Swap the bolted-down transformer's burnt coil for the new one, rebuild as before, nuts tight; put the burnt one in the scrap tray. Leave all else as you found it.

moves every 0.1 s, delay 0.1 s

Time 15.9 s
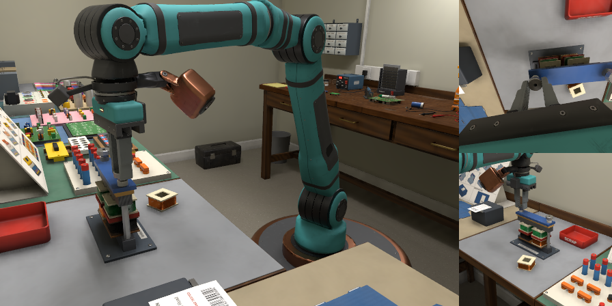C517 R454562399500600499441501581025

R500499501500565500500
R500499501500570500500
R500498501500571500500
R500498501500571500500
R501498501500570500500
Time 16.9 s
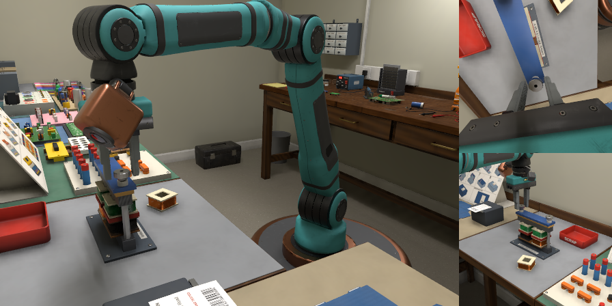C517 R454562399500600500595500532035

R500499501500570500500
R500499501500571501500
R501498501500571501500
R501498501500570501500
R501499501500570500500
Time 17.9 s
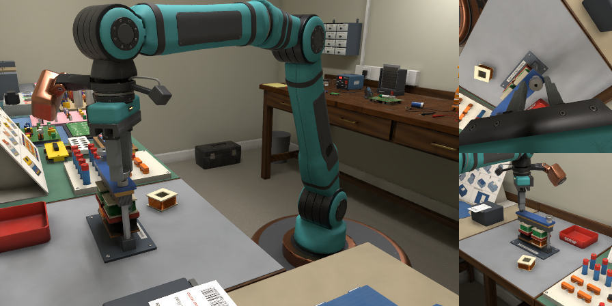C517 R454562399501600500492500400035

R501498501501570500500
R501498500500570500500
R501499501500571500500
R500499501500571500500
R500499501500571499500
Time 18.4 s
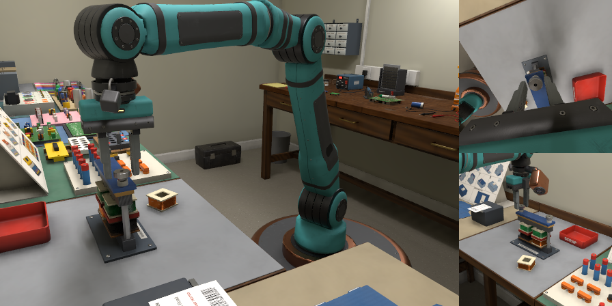C517 R454561399500600499406500467035

R500499501500562499487
R501499501500524499500
R501499501500479500500
R500498501500445500500
R500498501500432500500
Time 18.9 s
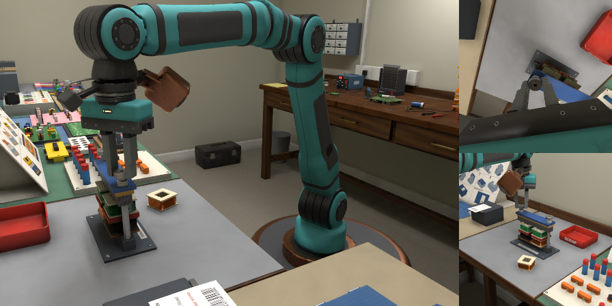C517 R454562399500600500404500527026

R500498501500429500496
R501498501500429500500
R501498501500429500500
R501498501500430500500
R501498501500430500500
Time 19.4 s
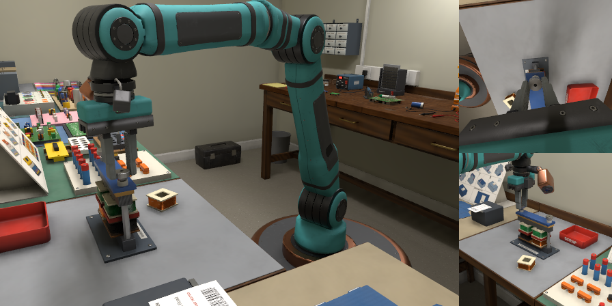C517 R454562399501600500427501432025

R501498501500430500500
R501498501500429500500
R501498502499429500500
R501498502499430500500
R501498502500430500500
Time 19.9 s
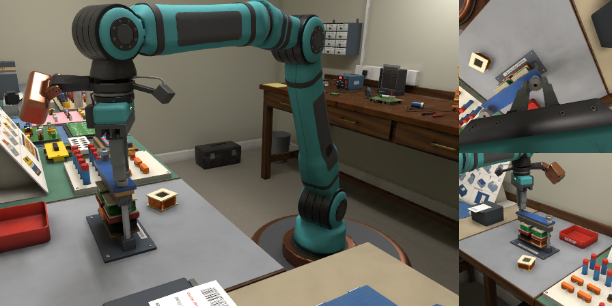C517 R453562399500600501523501403025

R501498502500430500500
R501498502500429500500
R501498502500430500500
R501498502500430500500
R501498502500430500500
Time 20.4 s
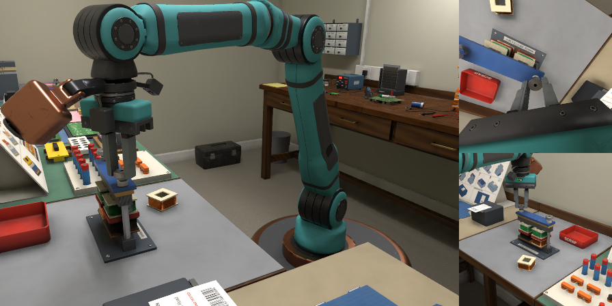C517 R454562399500600500596500470025

R500498502500429500500
R500498502500429500500
R500498502500430500500
R500498502501430500500
R500498502501430500500
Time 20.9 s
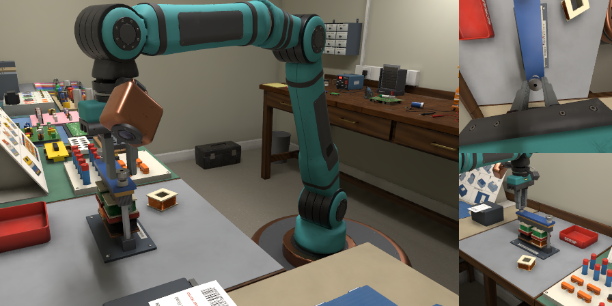C517 R454561399499600500580501560025

R500498502501430500500
R500498502500430500500
R500498502501430500500
R500498502501433500500
R500498502501453500500
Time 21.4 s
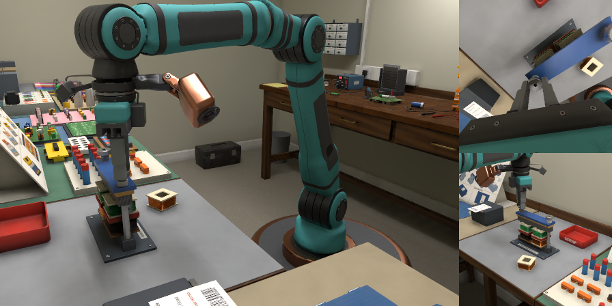C517 R454561399500600499489501599025

R500499501500475500500
hold
hold
hold
R500499501500523500510
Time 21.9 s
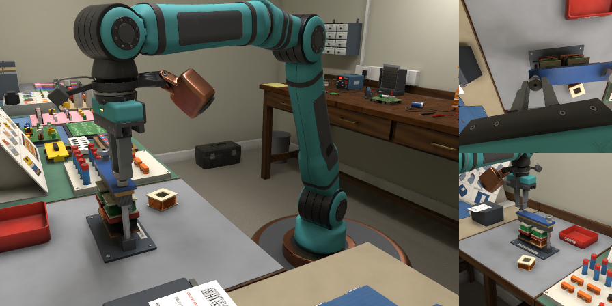C517 R454561399500600499441501580025

R500499501500546500500
R500498501500565500500
R500498501500570500500
R501498501500571500500
R501499501500571500500
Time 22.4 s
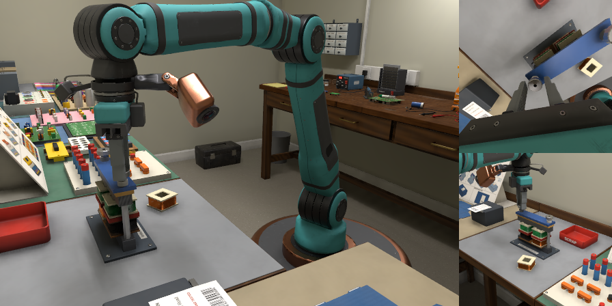C517 R454561399500600500499500600035

R501499501500570500500
R500499501500570500500
R500498501500570501500
R500498501500570501500
R501498501499570501500
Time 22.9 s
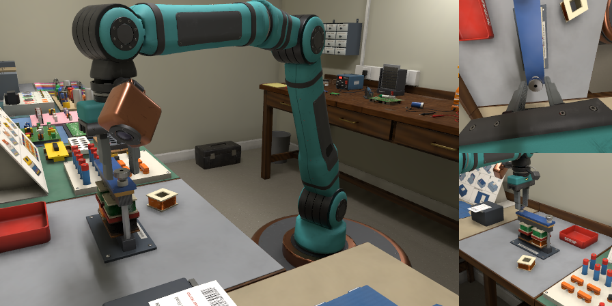C517 R453562399500600501586499551035

R501499501499570501500
R501499501499571501500
R501499501500571500500
R501499501500570500500
R501499501500570500500
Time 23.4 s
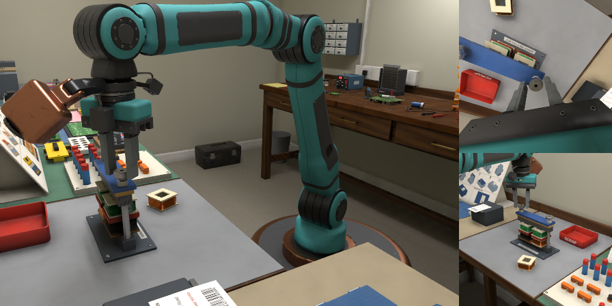C517 R454561399500600500587500451035

R501498501500570500500
R501498501500570500500
R500498501501570500500
R500499500501570500500
R500499500501570500500
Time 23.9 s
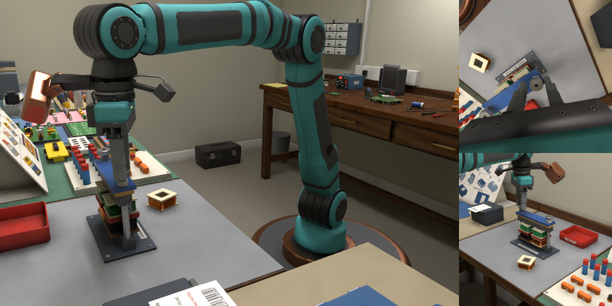C517 R454561399501600499502499400035

R501499500500570500500
R501499501500571500500
R501499501500571500500
R500499501501570500500
R500499501501570499500
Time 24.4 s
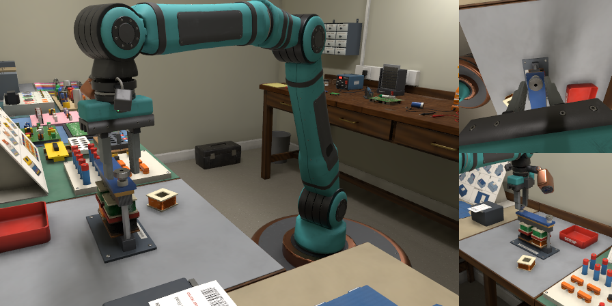C517 R454561399500600499414500448035

R500499501500570499500
R501499501500563500487
R501498501500524500500
R501498501500479500500
R500498501500444499500
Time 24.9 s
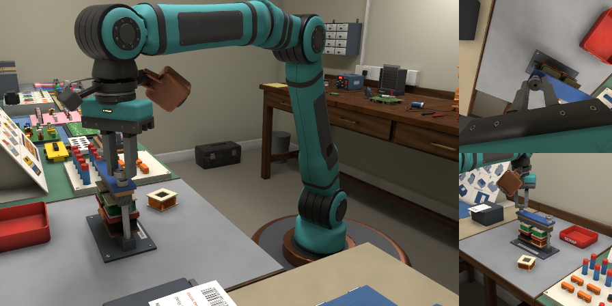C517 R454561399499600500407499536026

R500498501500432500500
R500498501500429500496
R501498501500429500500
R501498501500430500500
R501498501500430500500
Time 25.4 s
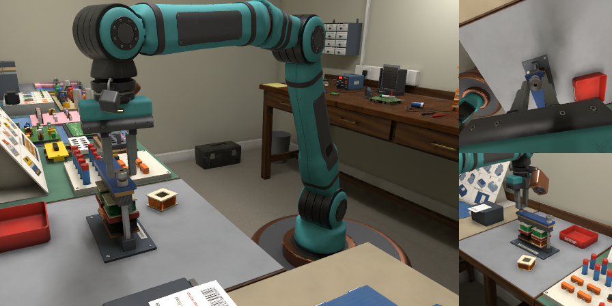C517 R454561399500600500415500448025

R501498501500430500500
R501498501500429500500
R501498501500430500500
R501498502500430500500
R501498502500430500500
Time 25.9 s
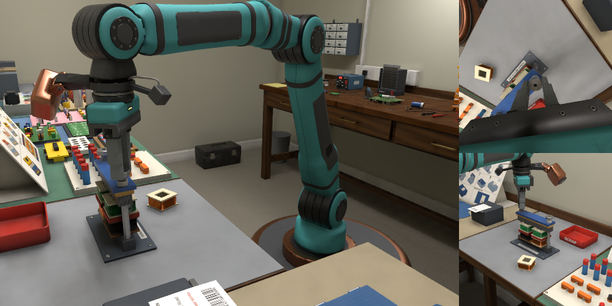C517 R453561399500600501502501400025

R501498502500429500500
R501498502500429500500
R501498502500430500500
R501498502500430500500
R501498502500430500500
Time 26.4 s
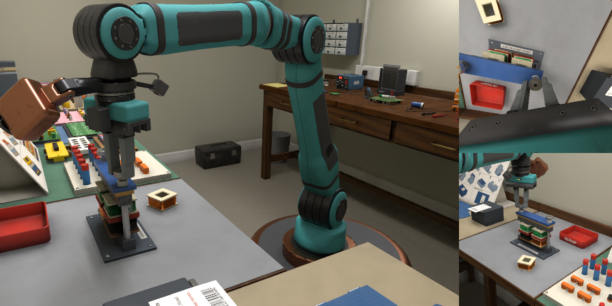C517 R454561399500600500587500451025

R501498502500430500500
R500498502500430500500
R500498502500430500500
R500498502500429500500
R500498502501429500500
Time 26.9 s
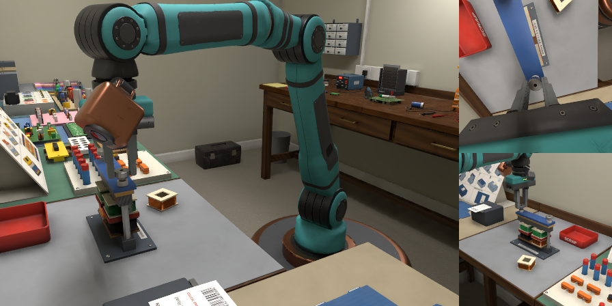C517 R454561399499600500586501551025

R500498502501429500500
R500498502501430500500
R500498502500430500500
R500498502500430500500
R500498502501434500500
